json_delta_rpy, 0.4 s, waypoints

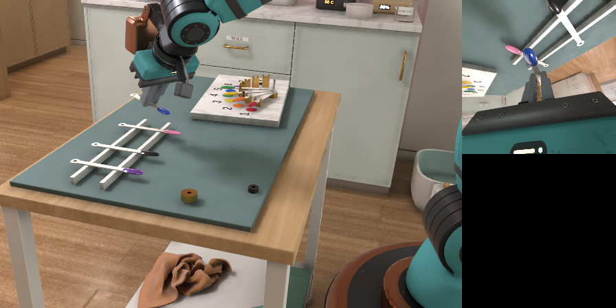R 680 53 824, 50 -32 -80, 54 84 1, 9. Camera 254 881 1138, 27 -87 -42, -95 -31 4

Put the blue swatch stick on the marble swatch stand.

{"arm": {"position": {"x": -18.2, "y": -58.1, "z": 5.7}, "rotation": {"roll": -0.3, "pitch": -0.1, "yaw": -27.8}, "grip": 0.06}}
